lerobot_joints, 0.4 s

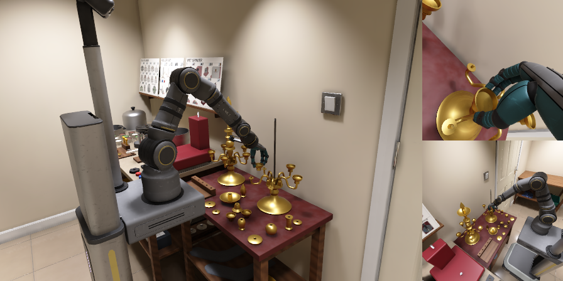R joints -11 25 -11 115 22 5 -20, 531 18 206, -1 -3 -100, 100 1 -1, 36, tips 13 14 104, 21 62 105, 6 63 105. Torso joints 582. Base. Camera -271 -860 704, 51 80 -31, 83 -55 -6
{"j1.pos": -11.2, "j2.pos": 24.7, "j3.pos": -11.0, "j4.pos": 114.7, "j5.pos": 22.4, "j6.pos": 5.2, "j7.pos": -19.9, "grip.pos": 45, "thumb_x.pos": 12.7, "thumb_y.pos": 14.0, "thumb_z.pos": 104.5, "index_x.pos": 20.6, "index_y.pos": 62.3, "index_z.pos": 105.3, "middle_x.pos": 5.8, "middle_y.pos": 63.0, "middle_z.pos": 105.0, "t1.pos": 582.4, "forward.pos": 0.0, "left.pos": 0.0, "turn_left.pos": 0.0}

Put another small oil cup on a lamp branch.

{"j1.pos": -24.6, "j2.pos": 40.5, "j3.pos": -22.4, "j4.pos": 92.5, "j5.pos": 22.4, "j6.pos": 14.4, "j7.pos": -9.5, "grip.pos": 27, "thumb_x.pos": 13.6, "thumb_y.pos": 28.5, "thumb_z.pos": 101.7, "index_x.pos": 19.7, "index_y.pos": 55.6, "index_z.pos": 104.1, "middle_x.pos": 5.6, "middle_y.pos": 55.9, "middle_z.pos": 102.9, "t1.pos": 582.5, "forward.pos": 0.0, "left.pos": 0.0, "turn_left.pos": 0.0}
